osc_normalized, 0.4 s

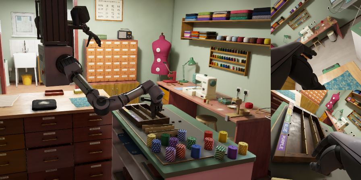R 513 -463 992, 4 7 -100, 57 81 8, 14, tips 15 32 124, 22 62 125, 5 61 125, -11 40 66, -27 37 60. L 416 414 1378, 0 0 -100, -100 0 0, 96, tips 15 12 123, 26 -105 124, 5 -106 125, -16 -106 122, -40 -102 103. Base. Camera -331 -1763 1545, 46 85 -24, 88 -47 3

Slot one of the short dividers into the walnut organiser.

[0.000, 0.000, 0.000, 0.000, 0.000, 0.000, 0.70, 0.000, 0.000, 0.000, 0.000, 0.000, 0.000, 0.000, 0.000, 0.000, 0.000, 0.000, 0.000, 0.000, 0.000, 0.000, 0.000, 0.000, 0.000, 0.000, 0.000, 0.000, -1.00, 0.000, 0.000, 0.000, 0.000, 0.000, 0.000, 0.000, 0.000, 0.000, 0.000, 0.000, 0.000, 0.000, 0.000, 0.000, -0.410, -0.659, 0.246]
